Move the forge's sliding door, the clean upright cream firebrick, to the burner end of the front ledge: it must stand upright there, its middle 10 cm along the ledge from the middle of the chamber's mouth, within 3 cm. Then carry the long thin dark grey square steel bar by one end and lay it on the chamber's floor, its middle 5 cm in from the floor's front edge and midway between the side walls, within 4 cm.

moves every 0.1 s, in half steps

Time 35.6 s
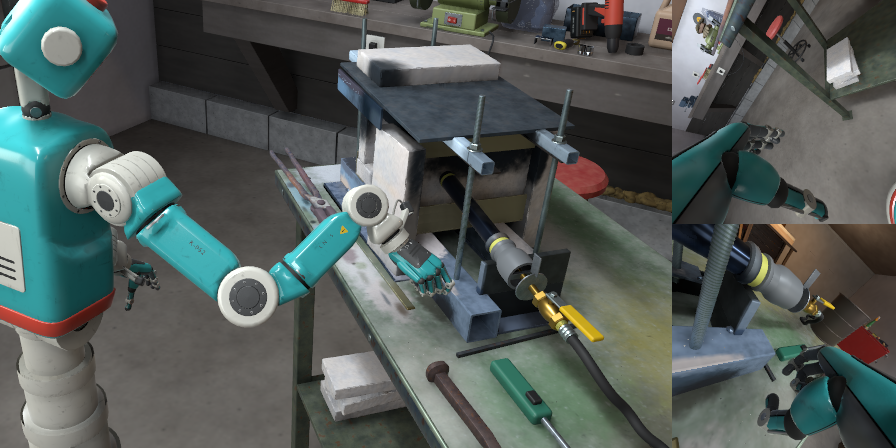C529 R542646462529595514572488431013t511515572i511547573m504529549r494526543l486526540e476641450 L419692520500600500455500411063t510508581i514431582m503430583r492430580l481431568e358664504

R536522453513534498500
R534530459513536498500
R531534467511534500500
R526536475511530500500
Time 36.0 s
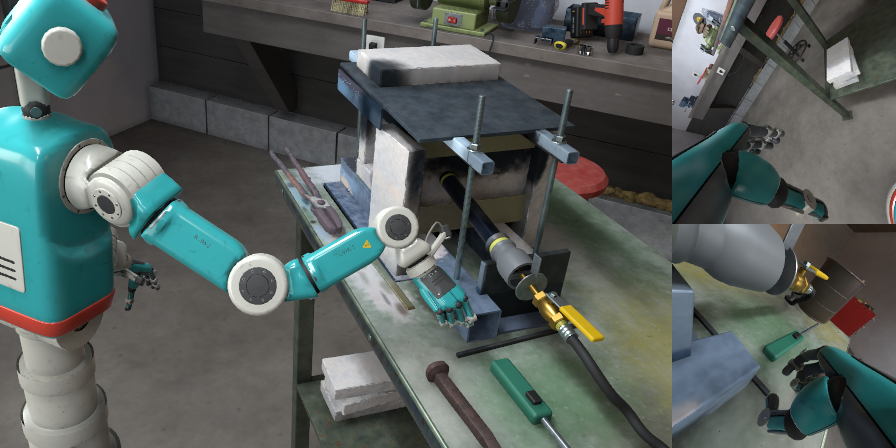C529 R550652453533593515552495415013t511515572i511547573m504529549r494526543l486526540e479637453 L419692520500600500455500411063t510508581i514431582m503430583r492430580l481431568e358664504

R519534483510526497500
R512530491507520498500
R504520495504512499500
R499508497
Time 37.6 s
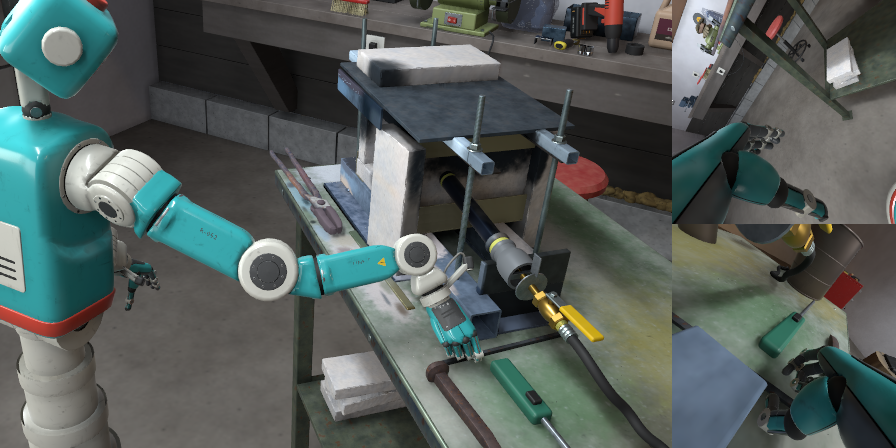C529 R554661449536592513535500406013t511515572i511547573m504529549r494526543l486526540e481634457 L419692520500600500455500411063t510508581i514431582m503430583r492430580l481431568e357664504

R497506497
R496508499
R496508501
R494508498
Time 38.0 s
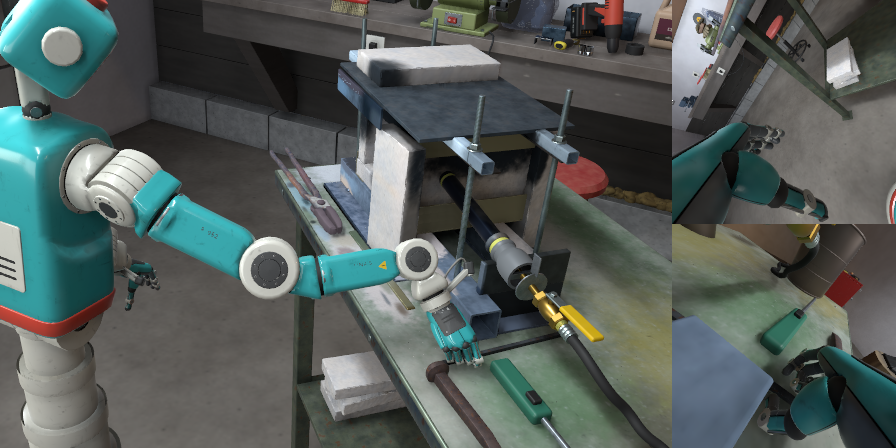C529 R554664448535593513534500406013t511515572i511547573m504529549r494526543l486526540e482634457 L419692520500600500455500411063t510508581i514431582m503430583r492430580l481431568e357664504

R494508498
R496508499
R496508501
R496496499
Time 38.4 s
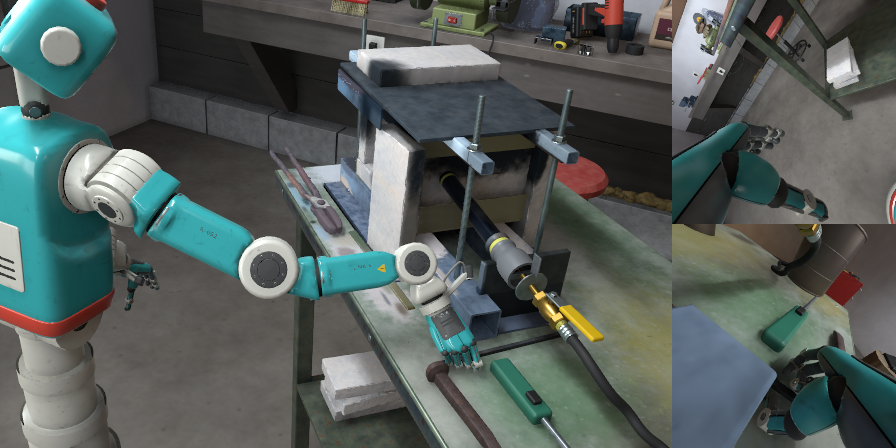C529 R554665448536593513534500406013t511515571i511547572m504529549r494526543l486526540e482634458 L419692520500600500455500411063t510508581i514431582m503430583r492430580l481431568e358664504

R496496499t499500501
hold
hold
hold
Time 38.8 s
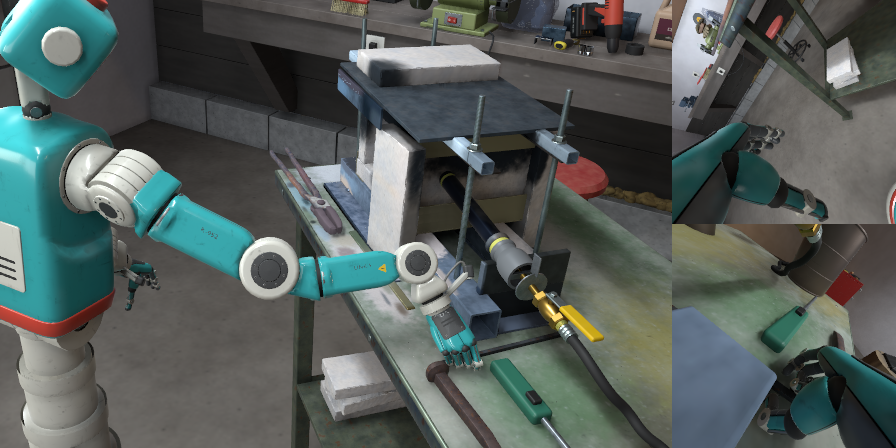C529 R554665448535593513534500406012t511515572i511547573m504529549r494526543l486526540e482634458 L419692520500600500455500411063t510508581i514431582m503430583r492430580l481431568e358664504

hold
Rt500505500i500495500
hold
hold
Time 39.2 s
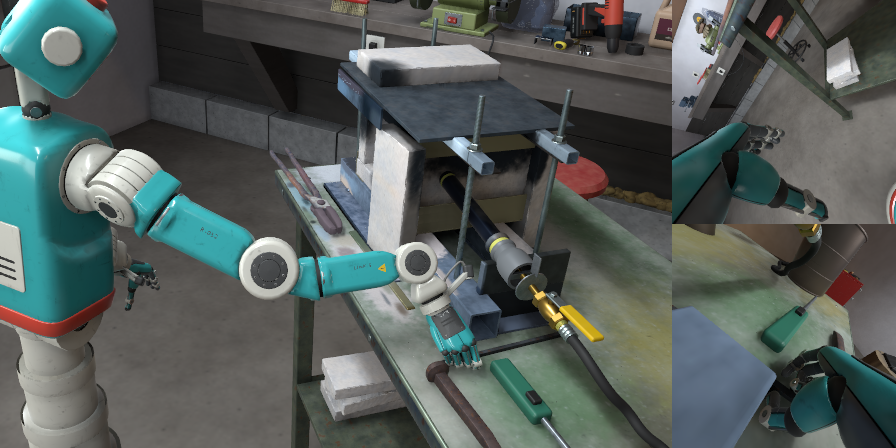C529 R554665448535593513534500406009t511517572i511545573m504529549r494526543l486526540e482634458 L419692520500600500455500411063t510508581i514431582m503430583r492430580l481431568e358664504

Ri500495500
R496500501
Rt500501500i500495500
Rt500502500i500495500
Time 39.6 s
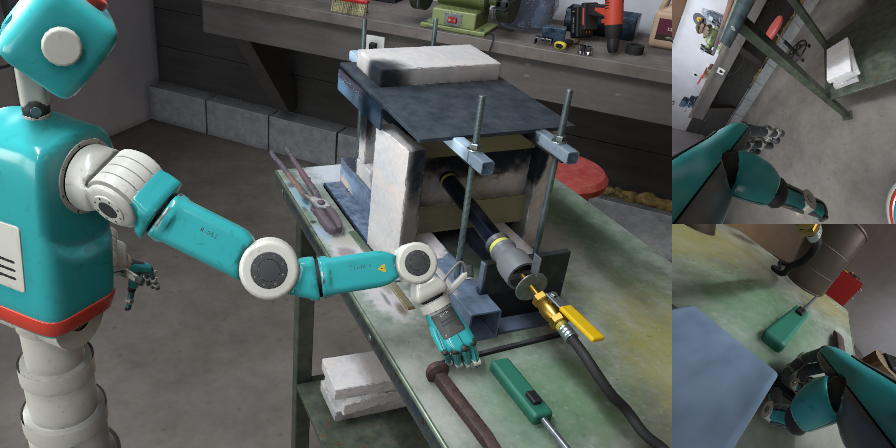C529 R554665448535593513534500406003t511521572i512539573m504529549r494526543l486526540e482634458 L419692520500600500455500411063t510508581i514431582m503430583r492430580l481431568e358664504

R496498499t500503500i500495500
Rt500503500i501495500
Rt500499500i500498500
Rt501504498i501496497m500500499l500500499
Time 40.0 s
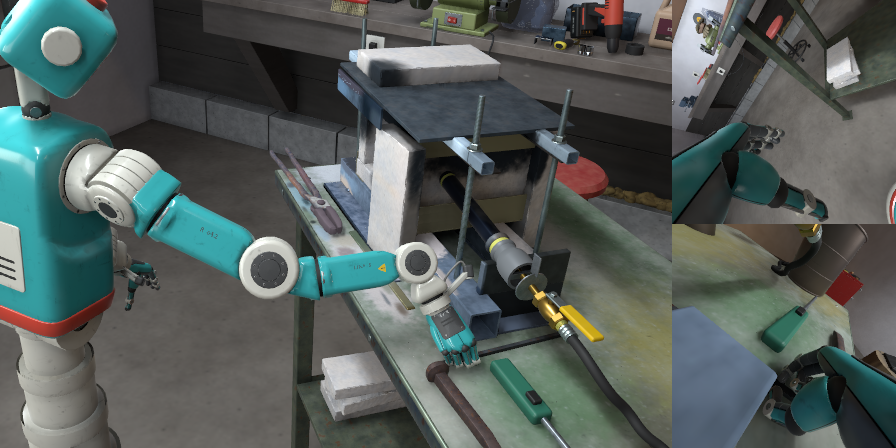C529 R554665448535593513534500406000t511522572i512535574m504528549r494526543l486526540e482634458 L419692520500600500455500411063t510508581i514431582m503430583r492430580l481431568e358664504

Rt501509495i502492494m500500498r500500498l500500498
Rt502513494i503489492
Rt501508497i502493496m500500498
Rt501504498i501496498m500500498r500500498l501500498
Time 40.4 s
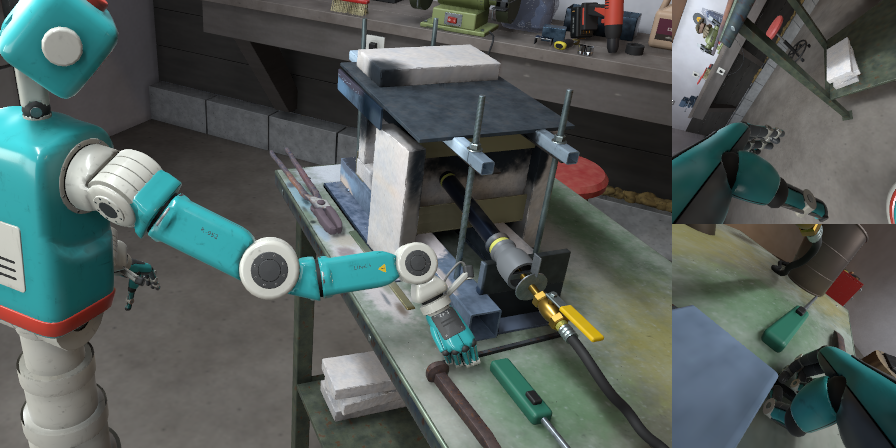C529 R554665448535593513534500406000t511522572i512535573m504529547r494526542l486526538e482634458 L419692520500600500455500411063t510508581i514431582m503430583r492430580l481431568e358664504

hold
R494500498m500500498r500500498
Rt500506498i501494497r500500498l500500498
hold
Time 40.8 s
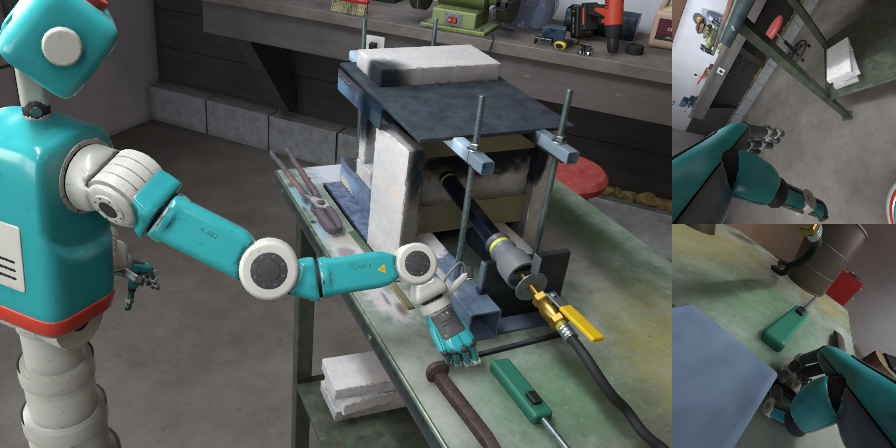C529 R554665448535593513534500406000t512522571i513535573m504529545r494526540l486526536e481634458 L419692520500600500455500411063t510508581i514431582m503430583r492430580l481431568e357664504

Rt500507497m500500498
Rt500509496i501492495r500501499l500501499
Rt501510496i502491495
Rt501511495i502490494m500501499
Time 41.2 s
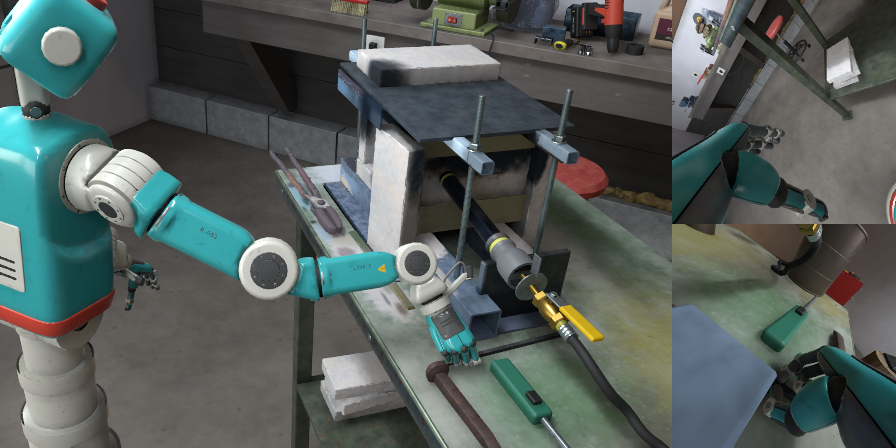C529 R554665448535593513534500406000t512523572i513535573m504529543r494527538l486527534e481634458 L419692520500600500455500411063t510508581i514431582m503430583r492430580l481431568e358664504

Rt501512494i502489492
R496500501t502513494i503488492r500501499l500501499
R496496499501500498500t503517490i504485488
R496492499501500496500t503519488i505483485
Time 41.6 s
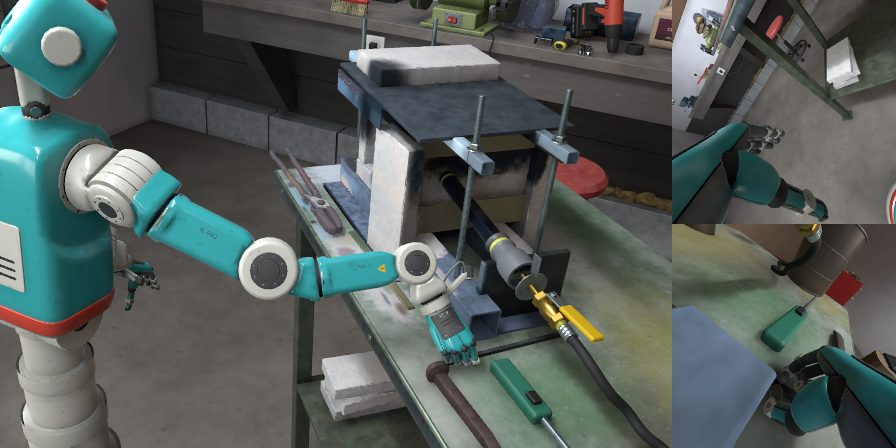C529 R554665448536593513534500406000t512523572i512535573m504529542r494528537l486528534e481634457 L419692520500600500455500411063t510508581i514431582m503430583r492430580l481431568e358664504

R496484501503500492500m500500499r499501500
R491474501504500489500t502513493i503487491
R487466502506500483500t501510495i502490493
R483458500507500479500
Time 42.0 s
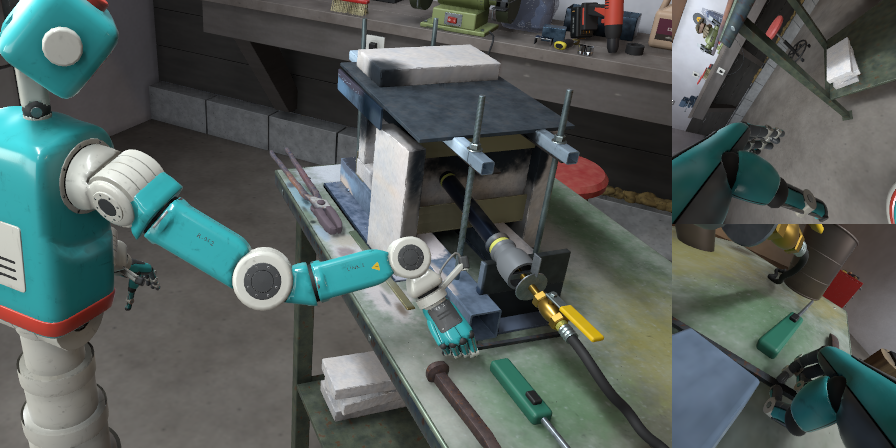C529 R554660449543589516534500406000t511523572i512535573m504529541r493528537l486528533e479638455 L419692520500600500455500411063t510508581i514431582m503430583r492430580l481431568e357664504

R481456500507500479500t501511494i502489493
R483462500506500483500t502513492i503487491
R489474500504500489500t502515490i503486489
R494488500502500494500t503517489i504485487
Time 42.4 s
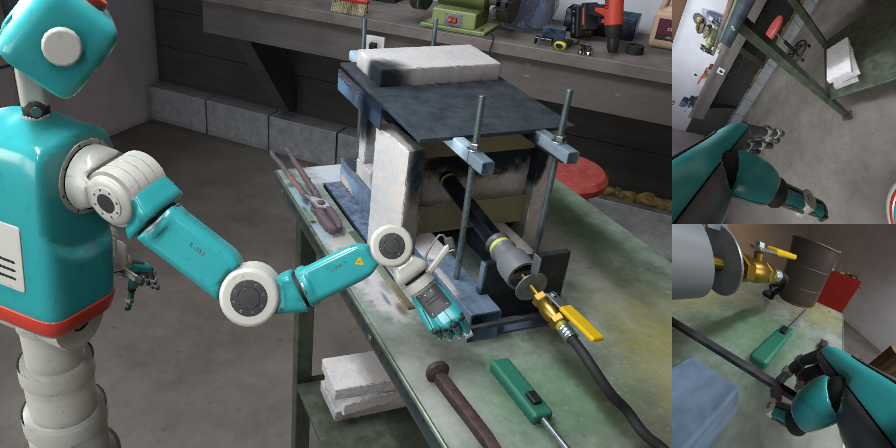C529 R551652449553582519534500406000t511523572i512535573m504529541r493528537l486528533e476641452 L419692520500600500455500411063t510508581i514431582m503430583r492430580l481431568e357664504

R496494499t503519487i504483485
Rt504521485i505482483
hold
R486496497
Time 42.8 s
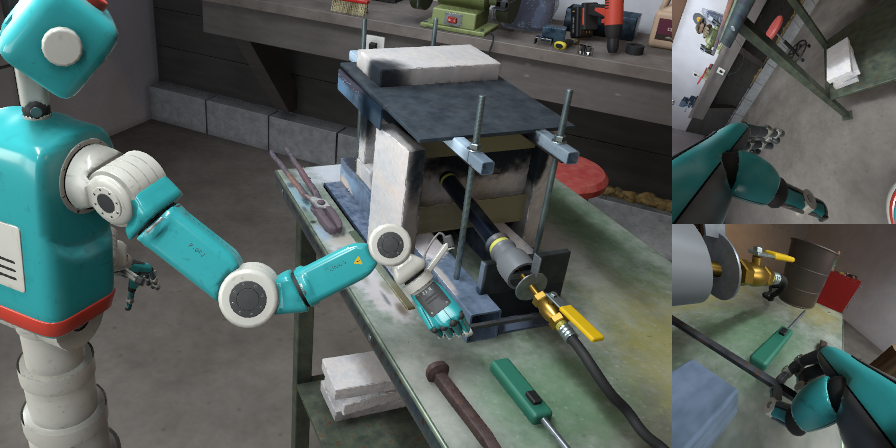C529 R551652449554582520534500406000t511523573i512535573m504529541r493528537l486528533e475642452 L419692520500600500455500411063t510508581i514431582m503430583r492430580l481431568e358664504

R464494489501502498500
R437492479501504498500
R415490471
R404486465500498500500
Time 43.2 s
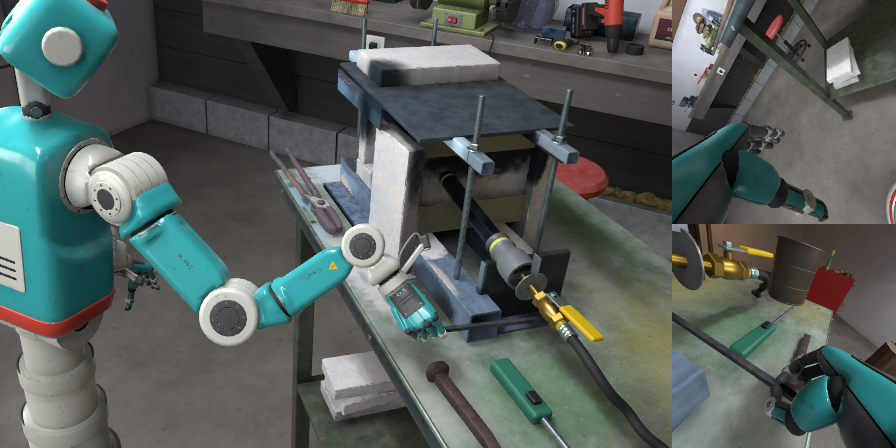C529 R542651446555581519533500405000t512523573i512535573m504529541r493528537l486528533e468649449 L419692520500600500455500411063t510508581i514431582m503430583r492430580l481431568e357664504

R399482461499488502500e434532464
R405478462497478501500
R424478468498470499500
R443480481500464500500
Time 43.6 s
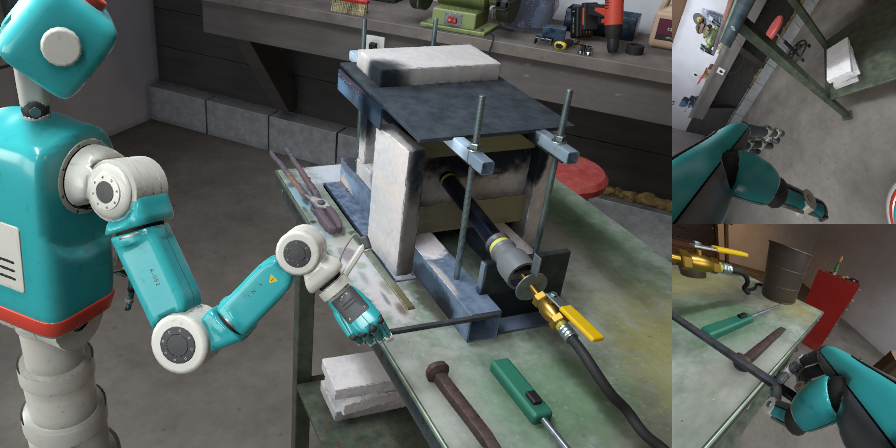C529 R521647438552582526546499411000t512523573i512535573m504529541r493528537l486528533e455654442 L419692520500600500455500411063t510508581i514431582m503430583r492430580l481431568e358664504

R457480495500462500500
R468482506500462500500
R477484517500464500500
R482486525500464500500
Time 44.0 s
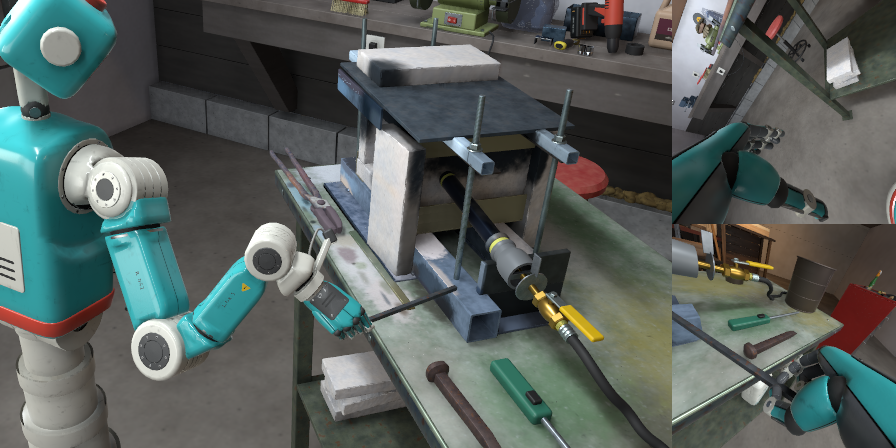C529 R514643439542582539568499427000t512523573i512534573m504529541r493528537l486528533e450654439 L419692520500600500455500411063t510508581i514431582m503430583r492430580l481431568e358664504

R485486531500462500500
R488484532500462500500
R490482533500464500500
R491482537499464502500
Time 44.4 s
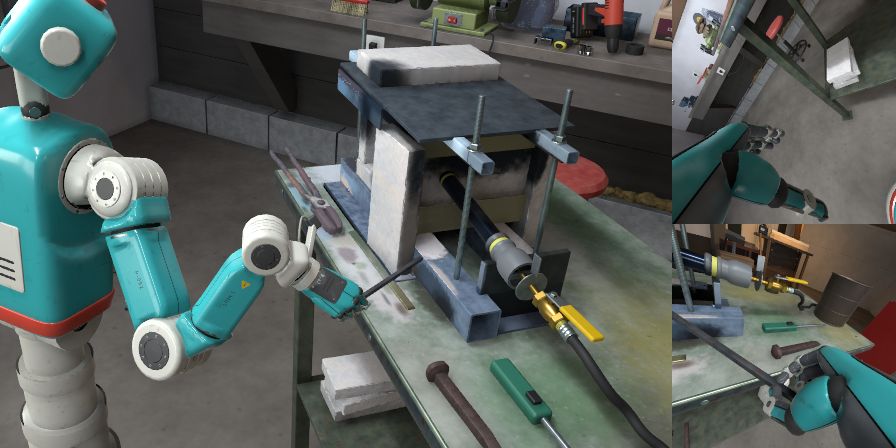C529 R511640446530582548586499448000t512523573i512534573m504529541r493528537l486528533e451653438 L419692520500600500455500411063t510508581i514431582m503430583r492430580l481431568e358664504

R491480550497464501500e514486490
R489480566498466499500e512480483
R486480586500470500500e519482490
R484484598502478501500e532486505
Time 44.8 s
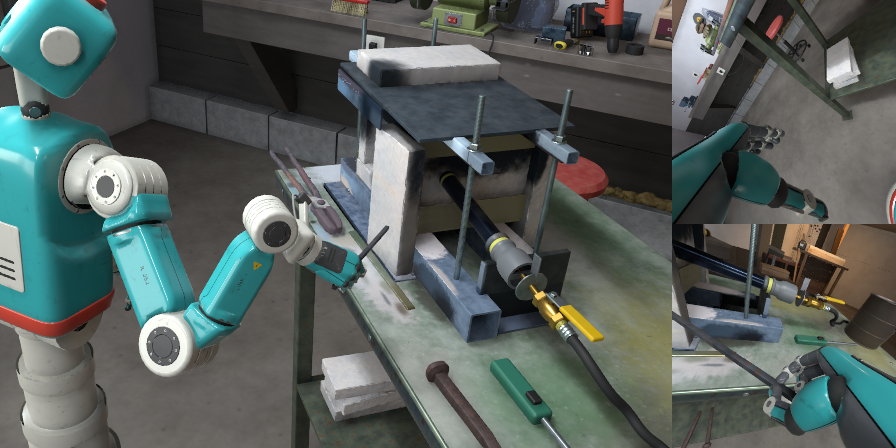C529 R509637461517583553596499471000t512523573i512534573m504529541r493528537l486528533e455649435 L419692520500600500455500411063t510508581i514431582m503430583r492430580l481431568e358664504

R484486603502486501500i505482484
R485488605
R487490608
R490492609503506499500
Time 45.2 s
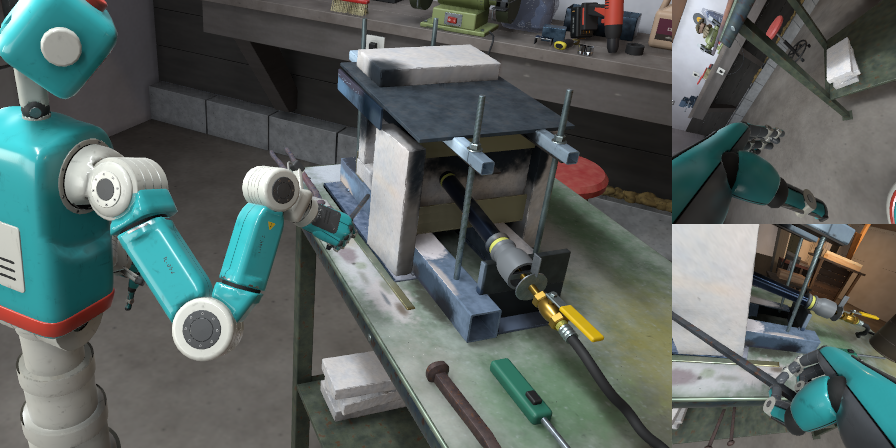C529 R506635483513584554597500477000t512523573i512534573m504529541r493528537l486528533e465646439 L419692520500600500455500411063t510508581i514431582m503430583r492430580l481431568e358665504

R495494609503512499500
R497496601500516500500
R502498588501520498500
R506498579503524499500t503521483e551446559
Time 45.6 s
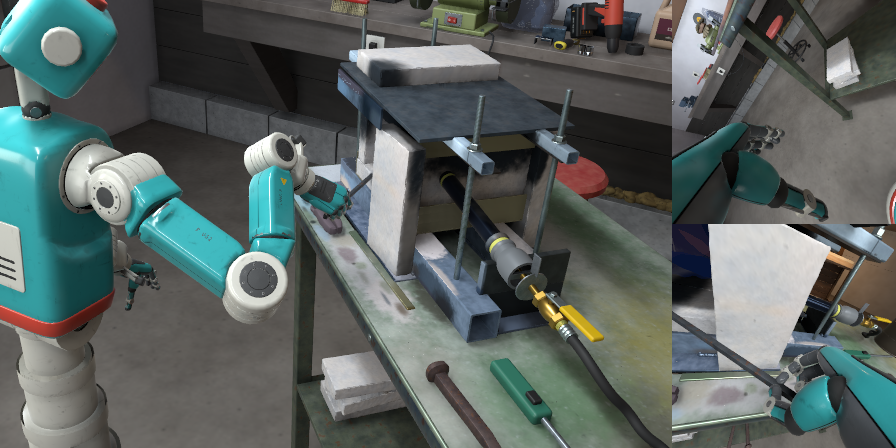C529 R506635505518584552594500467000t512523573i512534573m504529541r493528537l486528533e479634449 L419692520500600500455500411063t510508581i514431582m503430583r492430580l481431568e358665504

R511498570503528499500e537466575
R517500566503532499500e521488590
R515502565503536499500e511494593
R514502560501536498500e511472583
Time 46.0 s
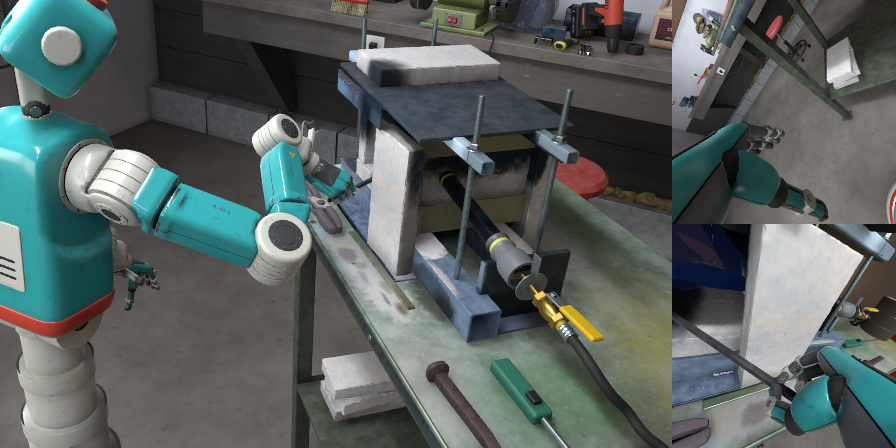C529 R510636520529583547584500446000t512523573i512534573m504529541r493528537l486528533e484630466 L419692520500600500455500411063t510508581i514431582m503430583r492430580l481431568e358664504

R515504552501536498500e509458569
R518506545501536498500e504456565
R519508541501536498500e494468568
R520510539501536498500e483484570
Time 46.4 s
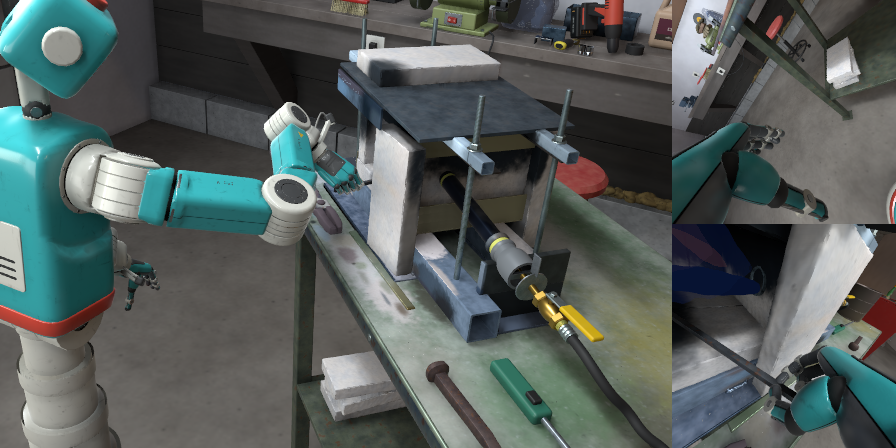C529 R515637530541583537567500426000t512523573i512534574m504529541r493528537l486528533e485622480 L419692520500600500455500411063t510508581i514431582m503430583r492430580l481431568e358664503

R521512535501536498500
R525514532501536498500
R523512525501532498500
R519510518501524498500
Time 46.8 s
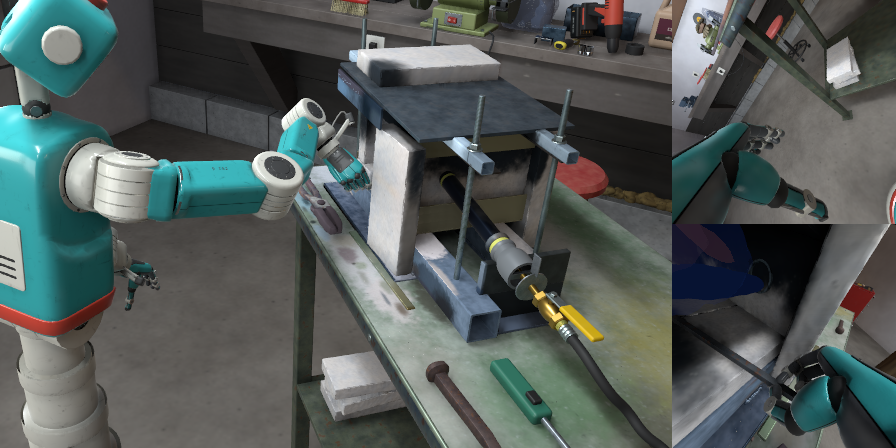C529 R520640536549583526548499412000t512523573i512535574m504529541r493528537l486528533e479620495 L419692520500600500455500411063t510508581i514431582m503430583r492430580l481431568e358664503

R512506509502516501500
R502502501500508500500t502518485i504484486
Rt501513490i503488492r500500499
Rt500511492i502491494
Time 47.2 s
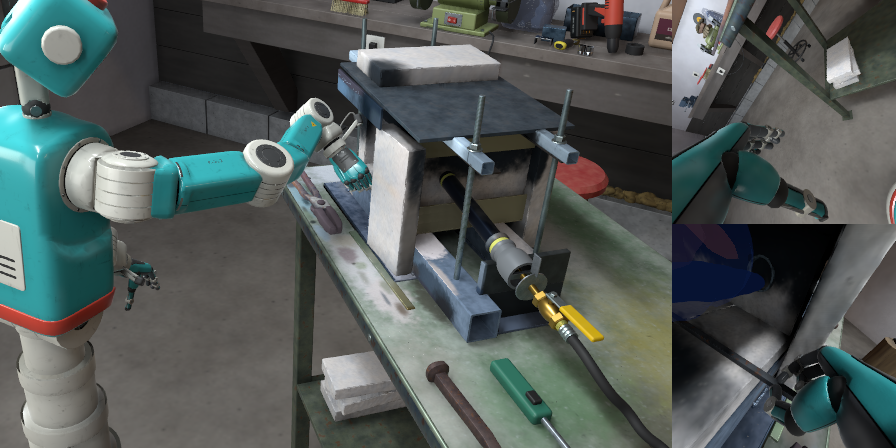C529 R522641538552583521539499408000t512523573i512535574m504529541r493528537l486528533e476618500 L419692520500600500455500411063t510508581i514431582m503430583r492430580l481431568e358664503

R496498499
Rt500511493
hold
Rt501513492i503489493
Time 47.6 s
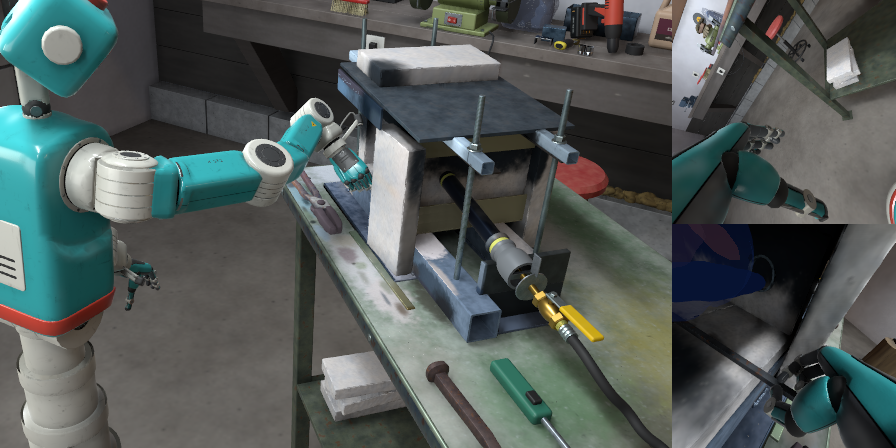C529 R522641539552583521539499408000t511523572i512535574m504529541r493528536l486528533e475618501 L419692520500600500455500411063t510508581i514431582m503430583r492430580l481431568e358664503

Rt500511494i502491495
Rt501512493i502490494
R494498494
Rt501511494i502491494
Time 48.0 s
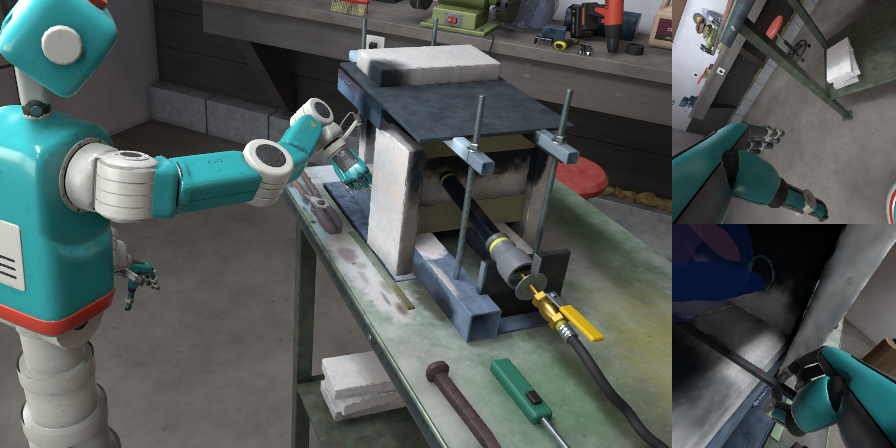C529 R522641539552583521539499408000t511523572i512535574m504529541r493528536l486528533e476618500 L419692520500600500455500411063t510508581i514431582m503430583r492430580l481431568e358664503

Rt501512493i502490493
Rt501514492i502488492
Rt502516490i503486490
hold
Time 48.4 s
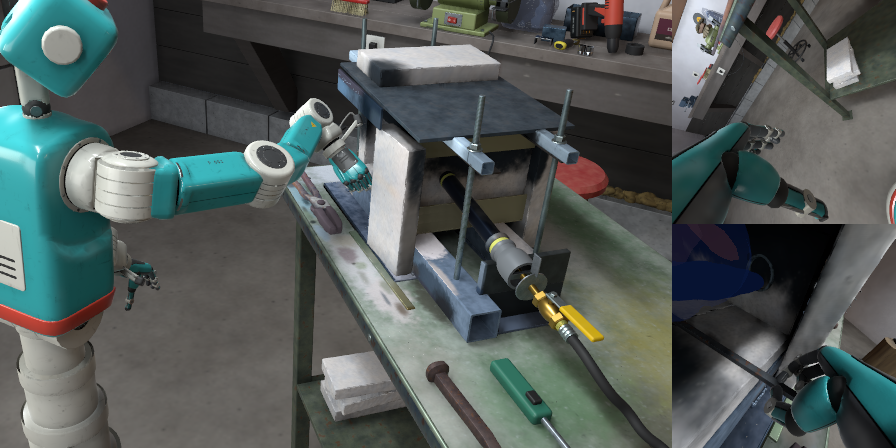C529 R522641538552583521539499408000t511523572i513535574m504529541r493528536l486528533e476619500 L419692520500600500455500411063t510508581i514431582m503430583r492430580l481431568e358664503

Re494506504
Re490516509
Re485520512
Rt501513492i502488492e485516512
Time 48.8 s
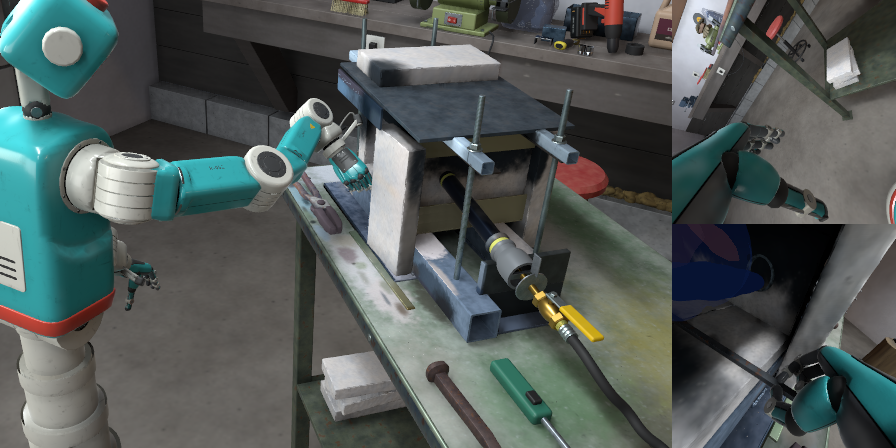C529 R522641538552583521539499408000t511523572i512535574m504529541r493528536l486528533e474621501 L419692520500600500455500411063t510508581i514431582m503430583r492430580l481431568e358665503

Rt501511493i502490493e484514514
Ri502491494e482516515
Rt501513492i502489492e479514516
Rt501510494i502491494e482510515
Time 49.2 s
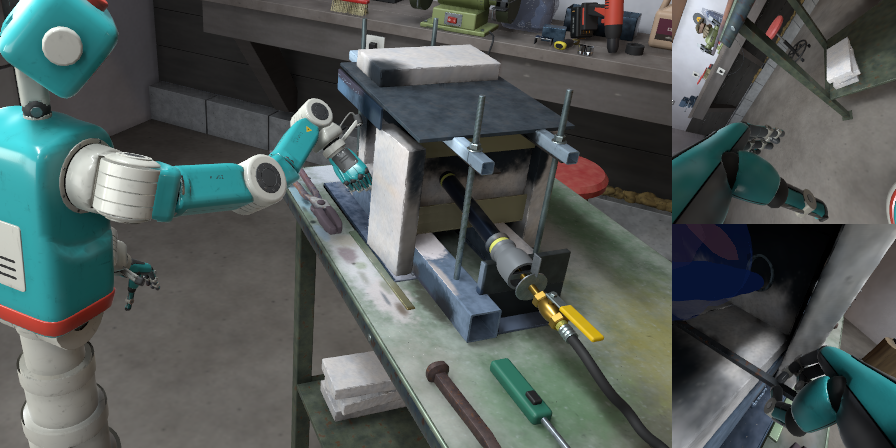C529 R522641538552583521539499408000t511523572i512535574m504529541r493528536l486528533e471625503 L419692520500600500455500411063t510508581i514431582m503430583r492430580l481431568e358664503

Rt501503499i501497499
Rt500499500i500501500
Rt500496500i500504500
Rt499494500i499507500
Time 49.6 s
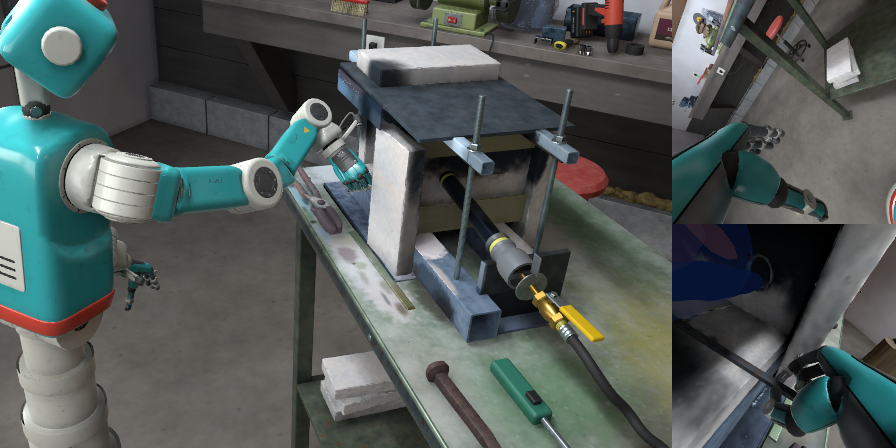C529 R522641538552583521539499408002t511521572i512536574m504529541r493528536l486528533e470626504 L419692520500600500455500411063t510508581i514431582m503430583r492430580l481431568e358665503

Rt499483500i498520499m500499504r500500502l500500501
Rt499482500i498522499m500499505r500498503l500499503
Rm500499505r500499504l501498505
Ri499507499m500500504l500499503
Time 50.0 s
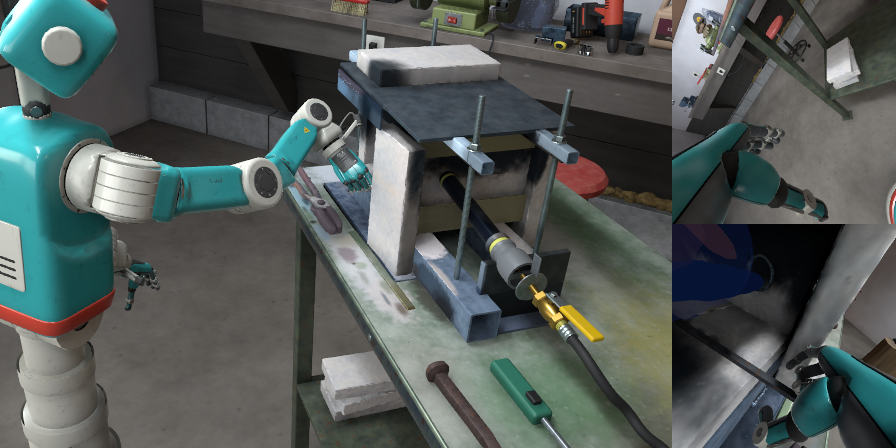C529 R522641538552583521539499408029t510504573i510557573m504528545r493527539l486527536e470626504 L419692520500600500455500411063t510508581i514431582m503430583r492430580l481431568e358665503

Rm500500503r500500501
Rr500500501l500500501
Ri500502500r500500501
R495496496l500500502
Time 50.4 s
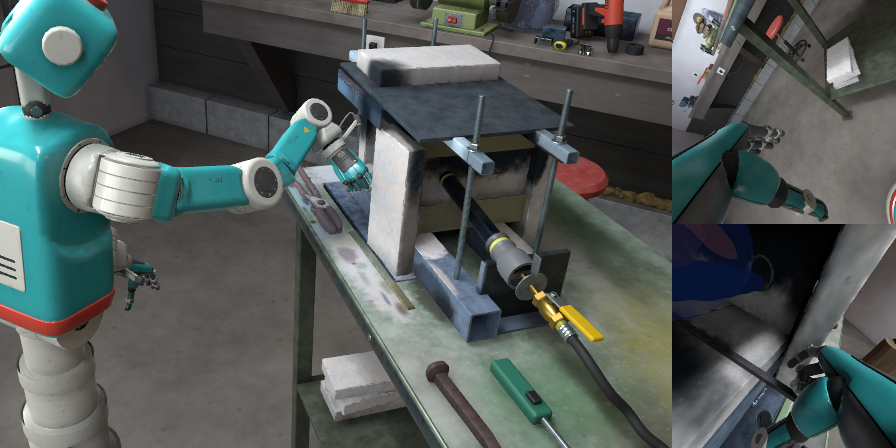C529 R522641538552583521539499408032t510502572i510559573m504528548r493527541l486526538e470626504 L419692520500600500455500411063t510508581i514431582m503430583r492430580l481431568e358665503

R491492495i500502499r500500501l500500502
R488486491r500500501
R484482490r500500501e496508501
R478480490r500500501e493510502
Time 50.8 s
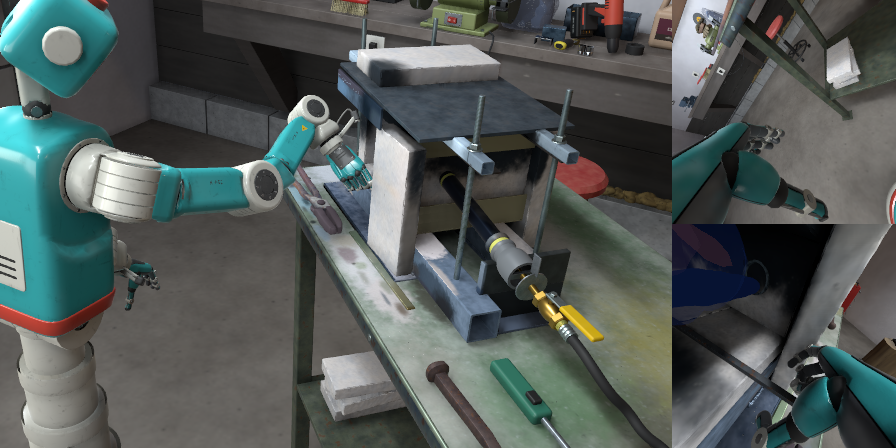C529 R521639538552583521539499408032t510502572i510559573m504528548r493527542l486526539e470627503 L419692520500600500455500411063t510508581i514431582m503430583r492430580l481431568e358665503

R462474486503498499500e474528512
R449472482e448540526
R439474474500502500500i500499501e428538534
R436474472e429528532
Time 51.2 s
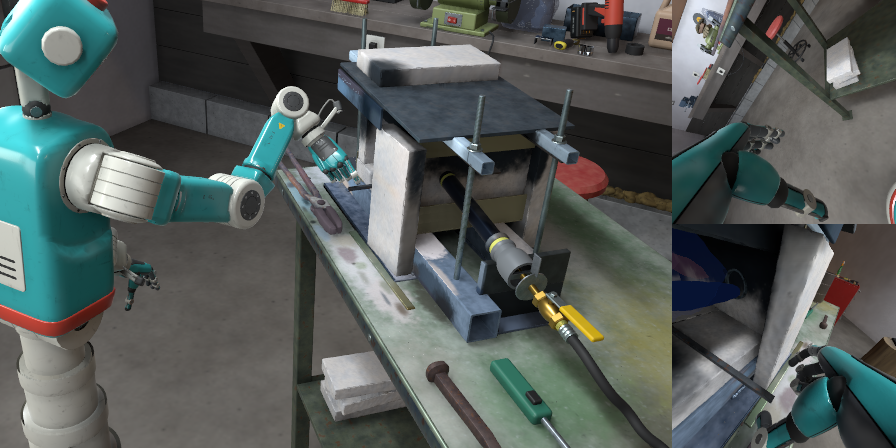C529 R513634535552582523540500408033t510502572i510561572m504528548r493527543l486526540e461635507 L419692520500600500455500411063t510508581i514431582m503430583r492430580l481431568e358664503

R443476475e440516525
R456480480e457508519
R474490489e478502509
R491496497
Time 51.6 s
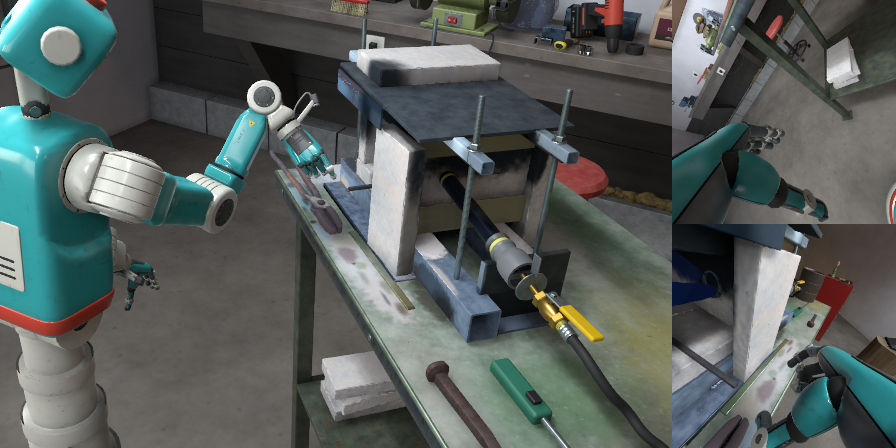C529 R502630530552582522539500408032t510502572i510560573m504528548r493527543l486526540e451638511 L419692520500600500455500411063t510508581i514431582m503430583r492430580l481431568e358664503

hold
hold
hold
hold
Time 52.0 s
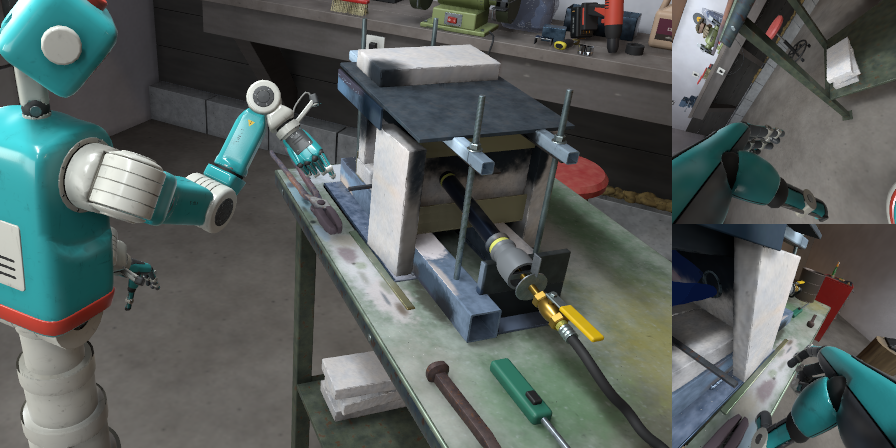C529 R502630530552582522539500408032t510502572i510560573m504528548r493527543l486526540e451638511 L419692520500600500455500411063t510508581i514431582m503430583r492430580l481431568e358664503

hold
R501498498
hold
R498500499
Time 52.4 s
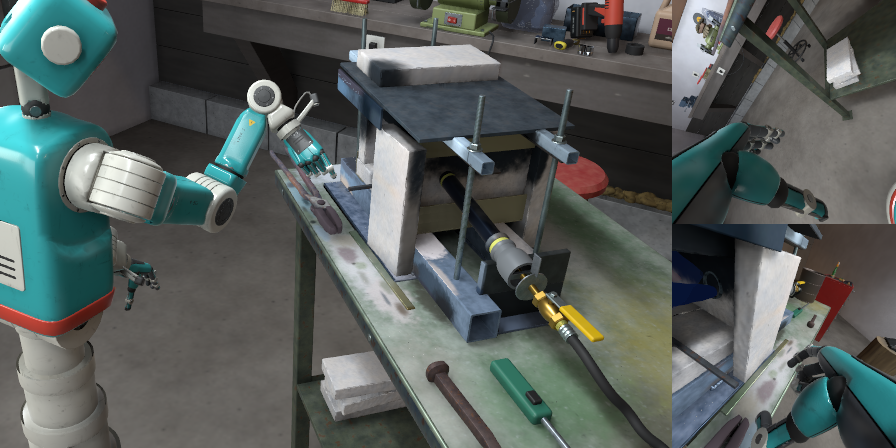C529 R503630530552582522539500408032t510502572i510560573m504528548r493527543l486526540e451637511 L419692520500600500455500411063t510508581i514431582m503430583r492430580l481431568e358664503

hold
hold
hold
hold
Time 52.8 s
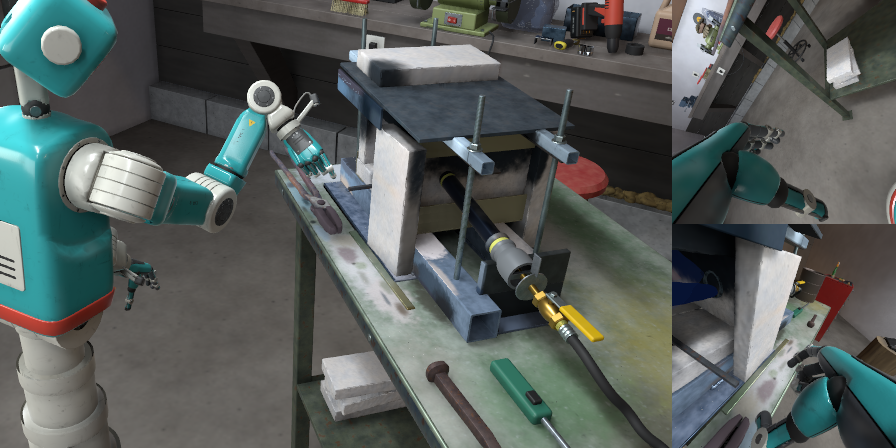C529 R502630531552582522539500408032t510502572i510560573m504528548r493527543l486526540e451638511 L419692520500600500455500411063t510508581i514431582m503430583r492430580l481431568e358664503

R499498497
hold
hold
hold
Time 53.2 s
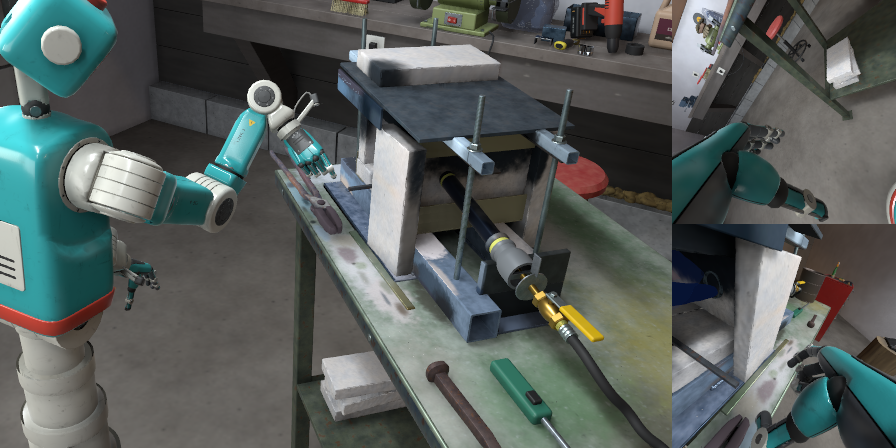C529 R503630530552582522539500408032t510502572i510560573m504528548r493527543l486526540e451637511 L419692520500600500455500411063t510508581i514431582m503430583r492430580l481431568e358664503

hold
hold
hold
hold
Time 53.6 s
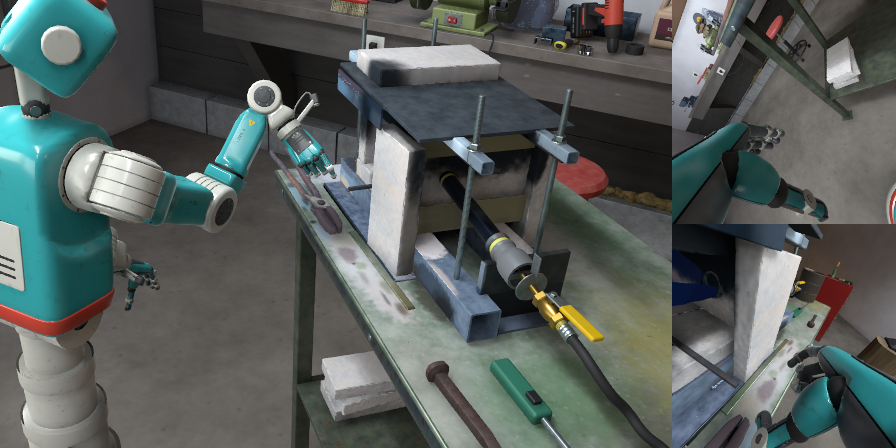C529 R503630530552582522539500408032t510502572i510560573m504528548r493527543l486526540e451637511 L419692520500600500455500411063t510508581i514431582m503430583r492430580l481431568e358664503

hold
hold
hold
hold
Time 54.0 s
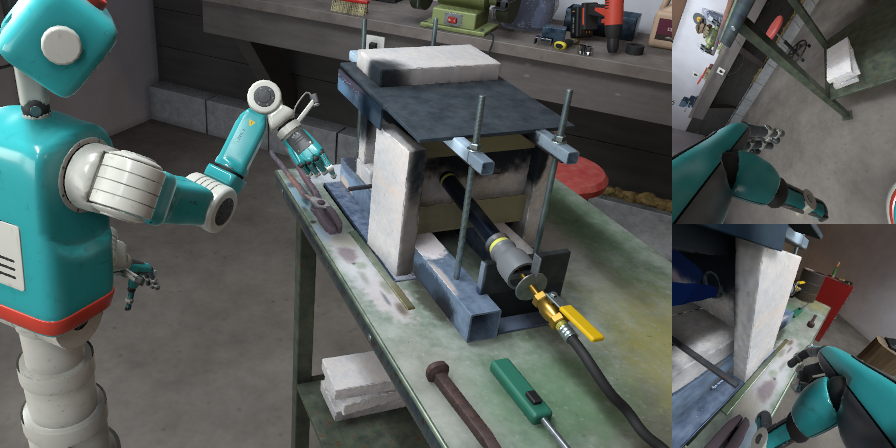C529 R503630530552582522539500408032t510502572i510560573m504528548r493527543l486526540e451637511 L419692520500600500455500411063t510508581i514431582m503430583r492430580l481431568e358664503

done
